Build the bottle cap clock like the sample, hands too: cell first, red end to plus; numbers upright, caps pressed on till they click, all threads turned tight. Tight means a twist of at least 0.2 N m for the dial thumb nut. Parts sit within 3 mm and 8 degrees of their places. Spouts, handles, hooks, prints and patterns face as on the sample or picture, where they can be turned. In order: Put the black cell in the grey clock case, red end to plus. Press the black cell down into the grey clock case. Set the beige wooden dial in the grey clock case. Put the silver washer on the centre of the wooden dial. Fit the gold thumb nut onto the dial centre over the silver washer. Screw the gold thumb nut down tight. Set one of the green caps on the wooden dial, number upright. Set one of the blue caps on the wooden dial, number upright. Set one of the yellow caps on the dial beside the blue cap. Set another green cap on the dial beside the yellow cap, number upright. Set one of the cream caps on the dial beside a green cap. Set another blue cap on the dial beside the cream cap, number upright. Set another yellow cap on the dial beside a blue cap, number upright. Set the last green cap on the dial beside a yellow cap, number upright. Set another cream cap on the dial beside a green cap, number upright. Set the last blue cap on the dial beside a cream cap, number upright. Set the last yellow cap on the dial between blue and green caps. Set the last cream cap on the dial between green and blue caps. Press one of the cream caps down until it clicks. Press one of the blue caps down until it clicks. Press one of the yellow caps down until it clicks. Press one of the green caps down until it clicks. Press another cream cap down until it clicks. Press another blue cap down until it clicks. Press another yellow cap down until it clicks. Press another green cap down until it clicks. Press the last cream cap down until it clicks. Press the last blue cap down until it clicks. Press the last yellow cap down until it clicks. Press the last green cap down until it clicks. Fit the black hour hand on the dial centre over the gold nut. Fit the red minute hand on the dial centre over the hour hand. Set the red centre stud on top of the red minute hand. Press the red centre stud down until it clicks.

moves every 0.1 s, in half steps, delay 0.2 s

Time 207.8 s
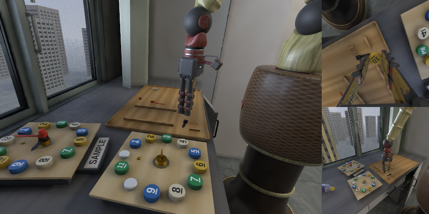C522 R523556384500600501443501418032e576397399

R448484399498512499500
R448482399497512501500
R450484400499512502500
R448484399499512502500
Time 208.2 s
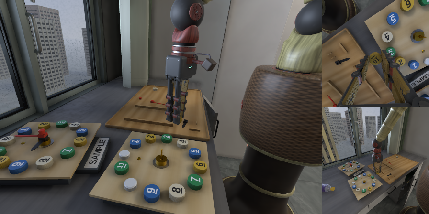C522 R512553363501600501436501423032e572401389

R447484401497512501500
R447484401497512501500
R449486402497512501500
R449488402499512502500
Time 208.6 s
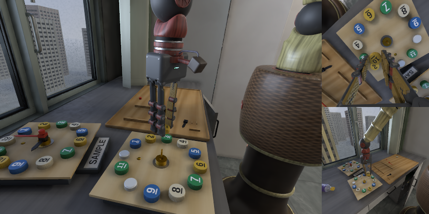C522 R500551342501600501430501429032e568408378

R453504408499514502500
R458520418497512501500
R472542446497510501500
R484552470497508501500
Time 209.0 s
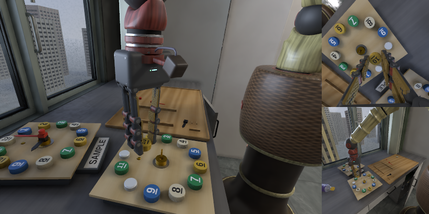C522 R489549322501600501424501435032e562419368

R497546490499506502500
R501530498
R504514501
hold
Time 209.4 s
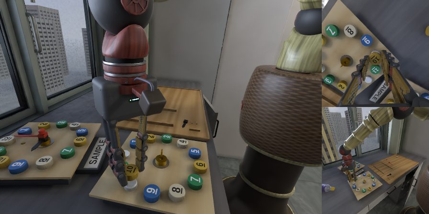C522 R485560313501600501420501440032e558431362

hold
hold
hold
hold
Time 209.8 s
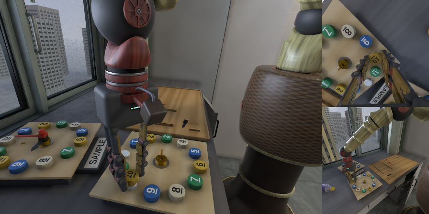C522 R485562313500600500420501440031e558432362

R503494503
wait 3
R502506501
R502516501500502500500
R504522501
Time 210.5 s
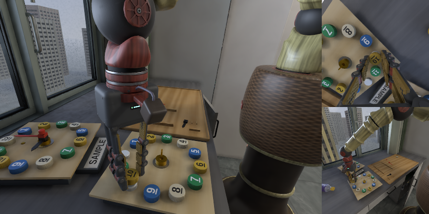C522 R485562314500600500420500440031e558432362

R502516501500500500509
R504508501
R502498501499500502500
R504498501
